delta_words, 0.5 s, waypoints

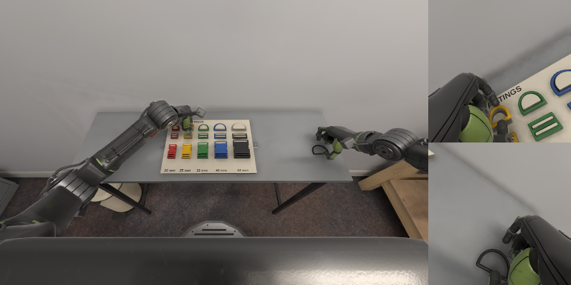R 397 552 330, -15 99 1, -8 -2 100, 29, tips 16 16 107, 16 78 108, 6 44 74, -10 40 66, -21 39 60. L -95 548 425, 17 99 1, -1 1 -100, 13, tips 18 -27 106, 17 -66 108, 6 -45 64, -10 -42 58, -22 -42 52. Base. Head 0 57. Camera 570, 0 84 54, 100 0 0

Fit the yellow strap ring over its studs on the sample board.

R left 2 down 1 close 1t500500500i501500500m500500499r500501499l500500500 L left 1 close 13t500498499i501504498m500500501r500500500l500500500
